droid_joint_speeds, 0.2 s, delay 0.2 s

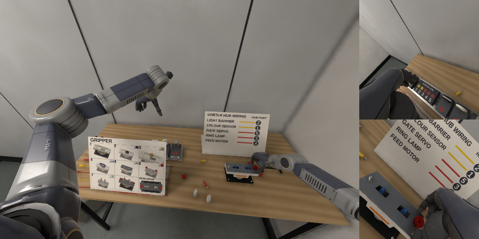R joints 51 73 -106 63 83 -31 -3, 618 -300 102, 0 0 -100, 95 30 0, 19, tips 16 24 125, 15 71 125, 7 45 70, -10 40 64, -22 39 57. L joints 33 99 -84 67 60 -98 101, 636 284 384, 13 -8 -99, -36 -93 3, 96, tips 15 12 123, 21 -106 124, 4 -106 125, -13 -107 122, -28 -104 102. Torso joints 700. Base. Camera 120 19 755, 77 18 -61, 22 -98 0

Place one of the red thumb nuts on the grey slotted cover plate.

[0.16, 0.06, -0.16, 0.21, -0.04, 0.10, 0.12, 0.89, 0.000, 0.027, -0.007, 0.005, -0.019, -0.007, 0.000, -0.004, -0.003, 0.000, 0.000, 0.000, 0.000, 0.000, 0.000, 0.00, -0.01, 0.00, 0.01, 0.00, 0.00, 0.01, 0.00, 0.000, 0.000, 0.000, 0.000, 0.000, 0.000, 0.000, 0.000, 0.000, 0.000, 0.000, 0.000, 0.000, 0.000, 0.000, 0.005, 0.000, 0.000, 0.00]
